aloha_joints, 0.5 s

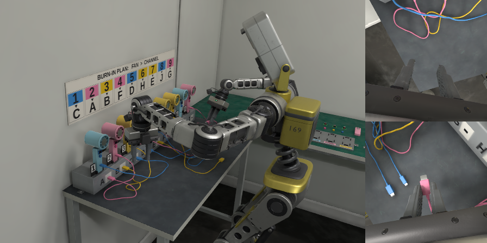R joints 64 71 -71 115 94 -62 -29, 420 -222 104, 18 46 -87, 92 -38 -1, 16. L joints 100 81 -93 98 92 -97 -15, 396 450 182, 1 0 -100, -53 -85 -1, 42. Torso joints 389. Base. Camera -254 1376 808, 43 -82 -39, -87 -49 6
[1.750, 1.417, -1.618, 1.708, 1.613, -1.686, -0.267, 0.39, 1.111, 1.238, -1.235, 2.002, 1.639, -1.081, -0.500, 0.14, 0.389, 0.000, 0.000, 0.000]

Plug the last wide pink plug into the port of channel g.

[1.750, 1.417, -1.618, 1.709, 1.613, -1.687, -0.268, 0.39, 1.090, 1.020, -1.277, 2.041, 1.060, -1.108, 0.514, 0.00, 0.389, 0.000, 0.000, 0.000]
